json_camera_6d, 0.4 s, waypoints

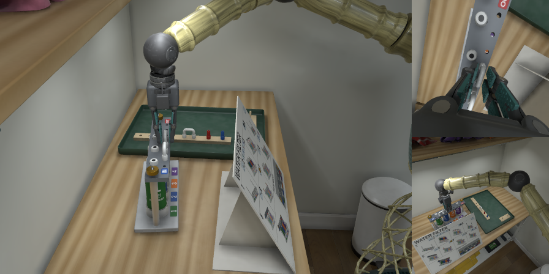R -110 -10 1174, 0 88 48, 100 -3 5, 20. Base. Camera 1557, 0 -88 -48
{"arm": {"position": [-0.110, -0.010, 1.174], "rotation": [-0.055, -0.479, 0.876, 0.998, -0.029, 0.047], "gripper": 0.020}, "base": [0.000, 0.000, 0.000]}

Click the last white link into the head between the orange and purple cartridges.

{"arm": {"position": [-0.110, -0.049, 1.156], "rotation": [-0.059, -0.477, 0.877, 0.998, -0.035, 0.048], "gripper": 0.020}, "base": [0.000, 0.000, 0.000]}
